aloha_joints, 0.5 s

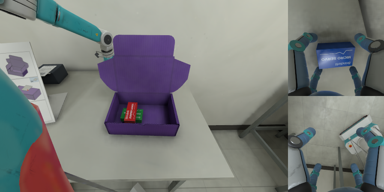R joints 38 103 -113 133 27 -32 -25, 106 -470 75, 0 0 -100, -13 99 0, 102, tips 0 -58 123, 57 0 123, 0 58 123, -57 0 123. L joints 38 63 -65 53 -95 50 59, 462 594 26, 14 7 -99, 48 87 13, 94, tips 0 54 123, 54 0 124, 0 -54 123, -54 0 124. Torso joints 579. Base. Head 42 42. Camera 138 56 380, 55 50 -67, 67 -74 0
[0.670, 1.092, -1.137, 0.932, -1.652, 0.868, 1.022, 0.75, 0.000, 0.054, 0.123, 0.054, 0.000, 0.124, 0.000, -0.054, 0.123, -0.054, 0.000, 0.124, 0.667, 1.796, -1.974, 2.322, 0.476, -0.553, -0.431, 0.81, 0.000, -0.058, 0.123, 0.057, 0.000, 0.123, 0.000, 0.058, 0.123, -0.057, 0.000, 0.123, 0.579, 0.000, 0.000, 0.000, 0.733, 0.732]

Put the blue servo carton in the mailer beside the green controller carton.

[0.666, 1.075, -1.138, 0.908, -1.653, 0.856, 1.012, 0.55, 0.000, 0.040, 0.123, 0.043, 0.000, 0.124, 0.000, -0.042, 0.123, -0.044, 0.000, 0.123, 0.667, 1.796, -1.974, 2.323, 0.476, -0.554, -0.431, 0.81, 0.000, -0.057, 0.123, 0.058, 0.000, 0.123, 0.000, 0.058, 0.123, -0.057, 0.000, 0.123, 0.579, 0.000, 0.000, 0.000, 0.733, 0.732]
